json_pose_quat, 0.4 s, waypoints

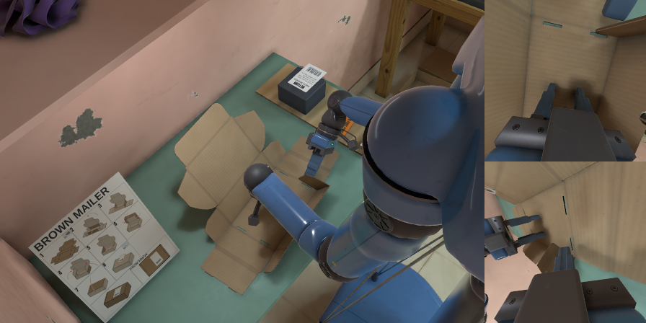R 411 -106 43, -2 72 -69, 2 -69 -72, 0. L 448 30 18, 1 -24 -97, -100 -3 0, 40. Base. Camera 23 555 1195, 41 -41 -81, -80 -60 -10
{"right": {"position": [0.411, -0.106, 0.043], "rotation": [0.392, -0.920, -0.012, 0.003], "gripper": 0.000}, "left": {"position": [0.448, 0.030, 0.018], "rotation": [0.086, 0.711, -0.692, 0.089], "gripper": 0.040}, "base": [0.000, 0.000, 0.000]}

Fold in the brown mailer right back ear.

{"right": {"position": [0.463, -0.166, 0.060], "rotation": [0.369, -0.928, 0.045, -0.014]}, "left": {"position": [0.448, 0.031, 0.006], "rotation": [0.085, 0.711, -0.692, 0.090]}}
